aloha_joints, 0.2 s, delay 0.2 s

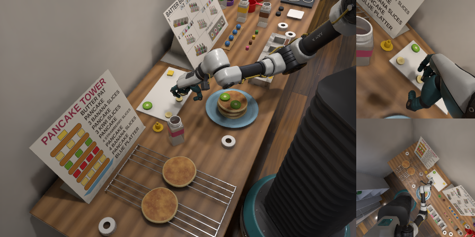R joints 2 28 104 3 -78 45, 440 -427 935, 0 1 -100, 79 -62 0, 33, tips 15 14 108, 15 80 110, 6 44 74, -10 40 66, -22 39 59. Torso joints 455. Base. Camera 749 278 1760, -22 -59 -77, -91 40 -4
[0.029, 0.493, 1.821, 0.061, -1.355, 0.782, 0.34, 0.015, 0.014, 0.108, 0.015, 0.080, 0.110, 0.006, 0.044, 0.074, -0.010, 0.040, 0.066, -0.022, 0.039, 0.059, 0.455, 0.000, 0.000, 0.000]

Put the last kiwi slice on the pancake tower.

[0.366, 0.453, 1.305, 0.087, -1.134, 0.586, 0.34, 0.016, 0.014, 0.109, 0.016, 0.079, 0.109, 0.006, 0.044, 0.074, -0.010, 0.040, 0.065, -0.021, 0.039, 0.059, 0.455, 0.000, 0.000, 0.000]
